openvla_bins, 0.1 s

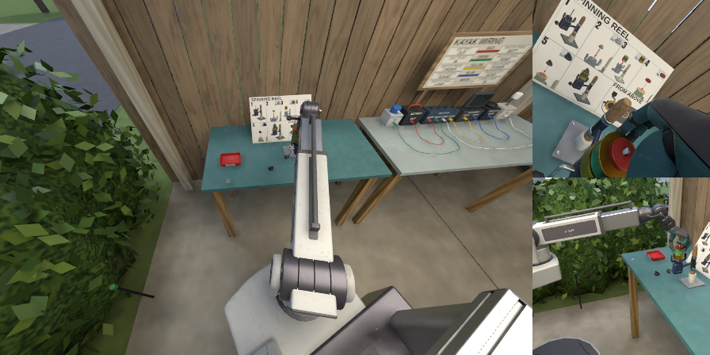R 185 -248 988, 0 64 77, 11 -76 63, 48, tips 15 16 122, 24 79 123, 6 77 123, -8 30 72, -16 30 62. Base. Camera 826, 0 -64 -77

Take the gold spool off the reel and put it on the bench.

128 126 125 128 128 128 90 128 128 128 128 128 128 128 128 128 128 128 128 128 128 128 128 128 128
